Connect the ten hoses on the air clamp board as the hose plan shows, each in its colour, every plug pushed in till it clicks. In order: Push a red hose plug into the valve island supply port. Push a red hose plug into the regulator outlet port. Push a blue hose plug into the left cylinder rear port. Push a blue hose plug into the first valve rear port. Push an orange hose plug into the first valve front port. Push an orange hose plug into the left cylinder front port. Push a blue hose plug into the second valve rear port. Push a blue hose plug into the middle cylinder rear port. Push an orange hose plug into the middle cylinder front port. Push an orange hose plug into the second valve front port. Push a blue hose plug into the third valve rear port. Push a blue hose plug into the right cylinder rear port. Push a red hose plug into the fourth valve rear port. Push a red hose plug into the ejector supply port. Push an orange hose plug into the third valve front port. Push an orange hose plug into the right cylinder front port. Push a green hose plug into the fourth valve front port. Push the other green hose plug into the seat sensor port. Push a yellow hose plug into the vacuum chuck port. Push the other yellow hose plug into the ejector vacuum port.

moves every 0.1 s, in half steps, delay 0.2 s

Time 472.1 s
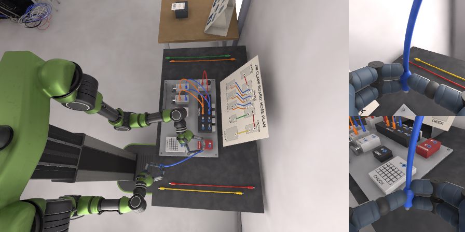C569 R450758270563546563572496431004t500491628i512512631m488513632e341726220 L508738286572527436431537437004t500509627i512488631m488488632e396736332

B500514500
R498498503 B500528500
B500541500
R499498514497500500500 B499552500
B499559500
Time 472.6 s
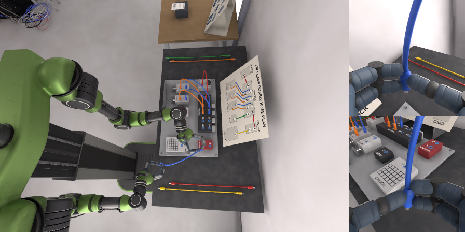C569 R450758276563546563572497431004t500491628i512512631m488513632e342726230 L509738292572527436431537438004t500509627i512488631m488488632e397736342

B499561500
B500558500
L498498493 B500552500
B500541500
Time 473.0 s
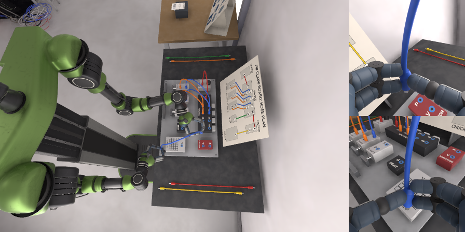C569 R451758302562547562572496431004t500491628i512512631m488513632e343726254 L510738318572526436431536437004t500509627i512488631m488488632e398736366

B500528500
B500513500
hold
L496498492500498500500
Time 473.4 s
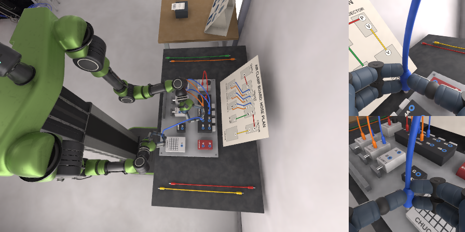C569 R452758318562547562572496431004t500491628i512512631m488513632e344726267 L511738334572526436431536437004t500509627i512488631m488488632e398736379

hold
hold
hold
hold
